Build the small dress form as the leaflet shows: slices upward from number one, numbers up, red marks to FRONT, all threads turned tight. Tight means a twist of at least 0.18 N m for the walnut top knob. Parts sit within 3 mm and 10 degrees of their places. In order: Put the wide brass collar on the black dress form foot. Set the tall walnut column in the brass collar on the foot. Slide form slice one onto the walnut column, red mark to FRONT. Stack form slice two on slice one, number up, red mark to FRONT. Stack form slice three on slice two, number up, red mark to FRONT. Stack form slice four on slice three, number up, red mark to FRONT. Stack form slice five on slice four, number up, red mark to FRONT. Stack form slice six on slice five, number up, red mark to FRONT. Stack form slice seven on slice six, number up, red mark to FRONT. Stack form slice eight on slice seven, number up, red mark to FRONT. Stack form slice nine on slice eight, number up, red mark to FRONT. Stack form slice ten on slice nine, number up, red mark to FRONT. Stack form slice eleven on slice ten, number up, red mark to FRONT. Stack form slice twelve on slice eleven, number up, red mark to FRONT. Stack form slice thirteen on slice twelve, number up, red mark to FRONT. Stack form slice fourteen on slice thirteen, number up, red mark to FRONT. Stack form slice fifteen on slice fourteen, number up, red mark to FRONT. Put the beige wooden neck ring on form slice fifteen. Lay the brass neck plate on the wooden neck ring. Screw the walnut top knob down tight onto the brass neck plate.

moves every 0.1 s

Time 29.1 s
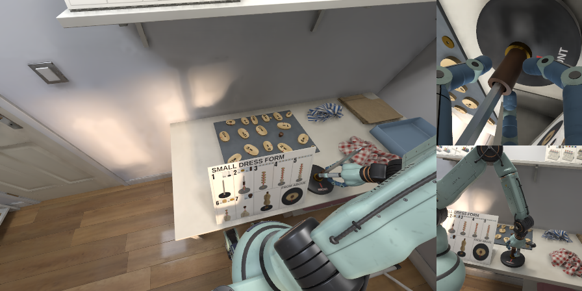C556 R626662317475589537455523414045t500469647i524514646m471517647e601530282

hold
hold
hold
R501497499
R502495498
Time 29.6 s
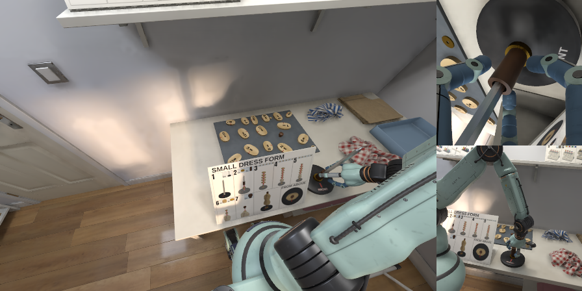C556 R626662317475589537455523414046t500469647i527515646m473516646e601530281

R505492492
R510491484499500499500
R517491475499501497500
R522492469499501497500
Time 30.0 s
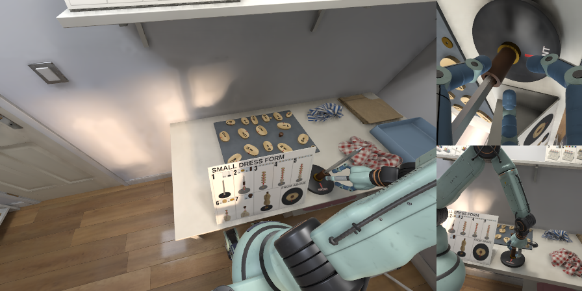C556 R630659312476590537455523414046t500469647i527515646m473516646e600527277

R525493464498500497500
R526493464498500497500t500494499i505503500m495503500
R525493475498500497500t500483499i516509500m485509500
R521493490498499496500t500472500i525515500m475514500
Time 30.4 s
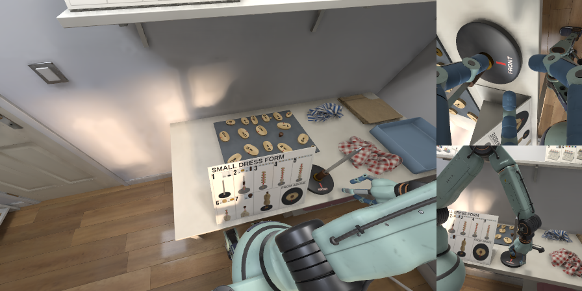C556 R642655297481592535455524414057t500462646i531518647m468518646e603526269

R518492512498498496500t500475500i523513500m477513500
R514492533499498496500
R511492548499497496500
R508492556499497497500m498501500
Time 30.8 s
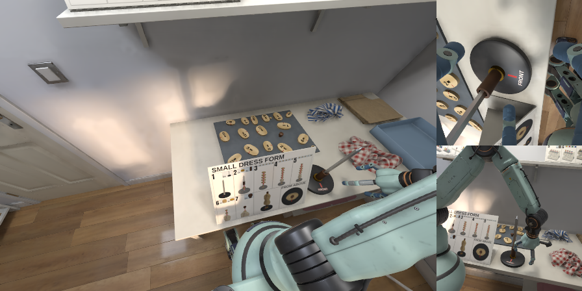C556 R648652305485593533459525412106t500438647i553530647m447531647e602527274

R501495558499497497500i501501500
R494499557500497496500
R486503556500497496500
R480506556500497496500
